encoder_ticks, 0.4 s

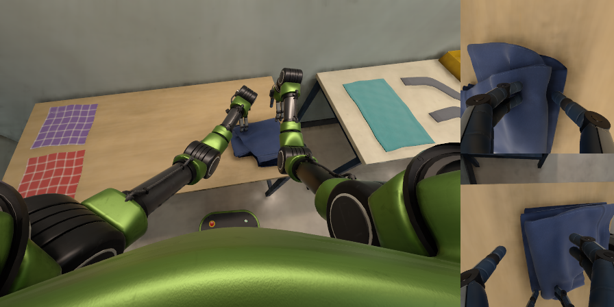R joints 7 30 77 6 -81 167, 658 -292 946, -22 -2 -98, -97 -10 22, 100, tips 0 -59 145, 12 58 147, -12 59 146. L joints -33 41 50 -17 -71 -139, 616 -111 893, -24 -2 -97, 97 10 -24, 46, tips 0 32 145, 12 -31 147, -12 -31 146. Torso joints 677. Base. Camera 96 -6 1661, 42 -3 -91, -8 -100 0
2132,2393,2927,2116,1129,3952,100,0,-59,145,12,58,147,-12,59,146,1676,2511,2621,1855,1241,468,46,0,32,145,12,-31,147,-12,-31,146,677,0,0,2048

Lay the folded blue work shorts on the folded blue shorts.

2132,2393,2926,2116,1129,3952,100,0,-59,145,12,58,146,-12,59,146,1675,2518,2590,1852,1264,477,46,0,32,145,12,-31,147,-12,-31,146,677,0,0,2048
